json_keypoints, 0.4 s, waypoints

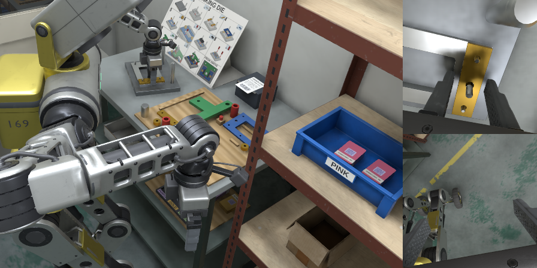R 275 -375 316, 0 0 -100, 0 -100 0, 110. L 284 523 44, 0 1 -100, 16 -99 -1, 40. Base. Camera 153 -895 985, 19 74 -65, 98 -16 10
{"right": {"points": [275.3, -375.3, 436.4, 275.3, -310.3, 316.4, 275.3, -440.3, 316.4]}, "left": {"points": [284.2, 521.7, 163.8, 288.8, 493.1, 43.5, 278.9, 552.6, 44.1]}, "base": [0.0, 0.0, 0.000]}

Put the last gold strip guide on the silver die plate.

{"left": {"points": [285.4, 515.7, 198.8, 290.3, 487.3, 78.5, 279.9, 546.8, 79.2]}}
